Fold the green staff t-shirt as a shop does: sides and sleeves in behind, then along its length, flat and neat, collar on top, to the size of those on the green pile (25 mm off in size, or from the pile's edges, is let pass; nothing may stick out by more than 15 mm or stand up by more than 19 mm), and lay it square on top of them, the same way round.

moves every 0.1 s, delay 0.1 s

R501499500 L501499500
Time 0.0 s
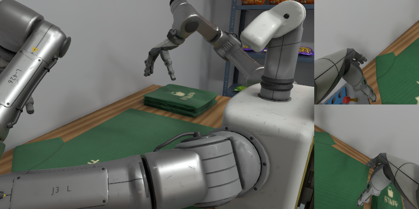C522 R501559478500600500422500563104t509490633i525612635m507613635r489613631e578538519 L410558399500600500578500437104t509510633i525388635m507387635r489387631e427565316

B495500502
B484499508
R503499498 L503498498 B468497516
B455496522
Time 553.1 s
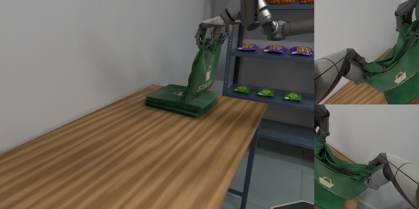C522 R578536564479597512417475550005t518545632i525566635m506567635r489562632e669527603 L553536522481597516575525439002t518454632i525436636m507436636r489440632e562467415

R517486490499500498500t501518492 L517486490498500499500t502481491r500502500
R518492489t501518492 L519492489498500499500t502481491
R519495489500500498500t501518492m500492497e502489503 L519495489499500499500t502481491
R519497489t501518492r500499500e505482505 L519497489499500499500t502481492
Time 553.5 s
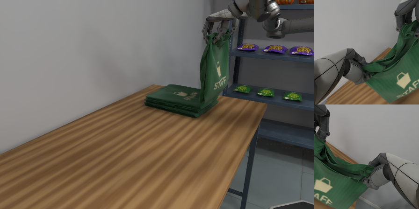C522 R585531560481597511416478550005t518545632i524566635m506566635r489562632e668523604 L560531518483598514576522438002t518454632i526436636m507436636r489441632e565462412

R516497490499500499500t501518492e506482505 L516498490t502481492
R513498492t501519492e504486503 L513499492t502481492
R508499495t501519492r500499499e504492503 L508499495t502481491
Rt502519492 Lt502481491
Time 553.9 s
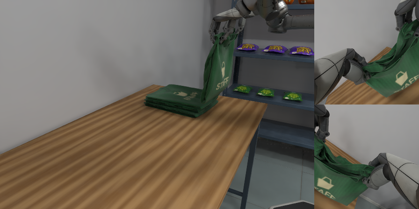C522 R591531556482598511416479550005t518545632i524566635m507566635r489562632e671517606 L566531514483598513576521438002t518454632i526436636m507436636r489441632e566460411

Rt502519492 Lt502481491
Rt502519492r500499500 Lt502481492
Rt502519492 Lt502481492
Rt502519492 Lt502481492
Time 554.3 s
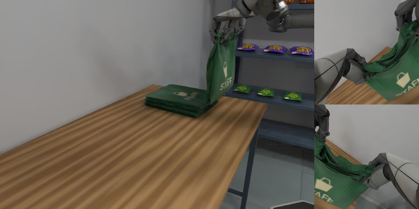C522 R591531556482598510416479550005t518545632i524566635m507566635r489561631e671516606 L566531514484598513576521438002t518454632i526436636m507436636r489441632e566460410

Rt502519492 Lt502481491
Rt502519492 Lt502481491
Rt502519492 Lt502481491
Rt502519492 Lt502481492
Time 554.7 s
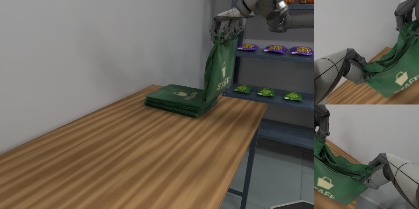C522 R591531556482598510416479550005t518545632i524566635m507566635r489561631e671516606 L566531514484598513576521438002t518454632i526437636m507436636r489441632e566460410

Rt502519492 Lt502481492
Rt502519492 Lt502481492
Rt502519492 Lt502481491
Rt502519492 Lt502481491
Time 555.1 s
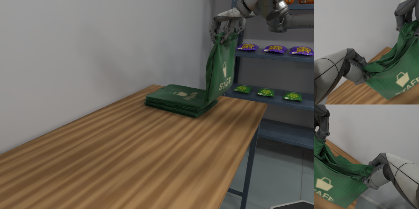C522 R591531556482598510416479550005t518545632i524566635m507566635r489561631e671516606 L566531514484598513576521438002t518455632i526437636m507436636r489441632e566460410

Rt502519492 Lt502481491
R501500499t502519492 L501501499t502481492
R501503499t502519492 L501503499t502481492
R501506499t502519492 L501506499500500499500t502481492
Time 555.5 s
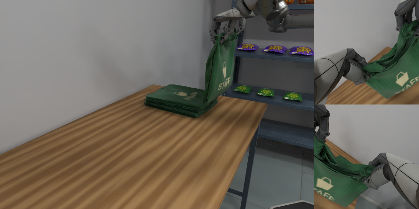C522 R591531556482598510416479550005t518545632i524566635m507566635r489561631e671516606 L566531514484598513576521438002t518455632i526437636m507436636r489441632e566460410

R501508500500500499500t502519492 L501508500499500499500t502481491
R500510500t502519492 L500511500499500499500t502481491e498504506
R499512500499500498500t502519492 L499512500499500499500t502481491
R499511501498500498500t502519492 L498511500499500498500t502481492
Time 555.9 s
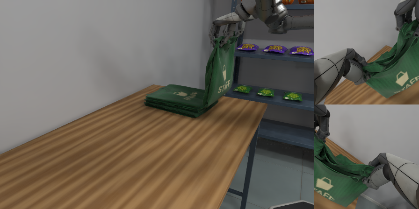C522 R591535556483598510416481550005t518545633i524566635m507566635r489561631e671518606 L566535514485598512576519438002t518455632i526437636m507436636r489441632e565461412

R497508502498500498500t502519492 L497508501498500498500t502481492
R494506504499500498500t502519492 L494506503498500498500t502481492
R491505505499500497500t502519492 L491505505498500497500t502480491
R489505506498500497500t502519492 L489504507498500497500t502480491
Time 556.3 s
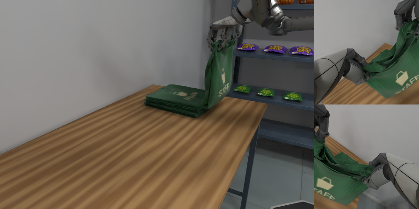C522 R588539557487599508415485551005t518545633i524566635m507566635r489561631e672520606 L564539515488599509577515437002t518455632i526437635m507436636r489441632e564463413

R488503507498500497500t502519492 L488503507498500497500t502480491
R488502507498500497500t502519492 L488502507498500498500t502481491
R489502507498500497500t502519492 L488502507498500498500t502481491
R489501507499500498500t502520492 L489501507498500498500t502480491
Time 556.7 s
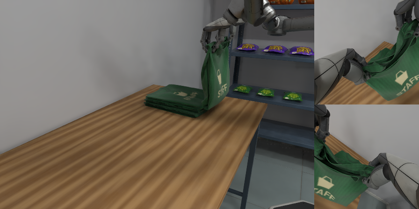C522 R583541560492600505414491551005t518545633i524565635m507566635r489561631e670520605 L558541519493600506577510437002t518455632i526437635m507436636r489441632e563464416

R489501507499500498500t502520492i499485495 L489501507498500498500t502480492r500501499e500498510
R489501506499500498500t502520492r500499500 L489501507498500498500t502480492
R489501507498500498500t502520491m500491497 L489501506498500498500t502480491
R489501507498500498500t502520491 L489501506499500498500t502480491m499508496
